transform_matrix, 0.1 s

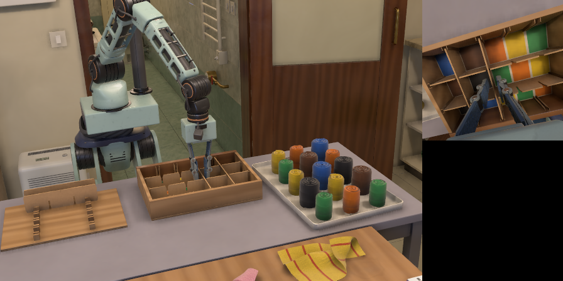R 527 198 59, 0 -1 -100, -2 -100 1, 22. Base. Camera 1978 -191 801, -88 26 -39, 30 95 -5
matrix: 1.000 -0.020 0.002 0.527 -0.020 -1.000 -0.006 0.198 0.002 0.006 -1.000 0.059; gripper: 0.022
base: 0.000 0.000 0.000

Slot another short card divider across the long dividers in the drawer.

matrix: 1.000 -0.021 0.001 0.527 -0.021 -1.000 -0.006 0.198 0.001 0.006 -1.000 0.064
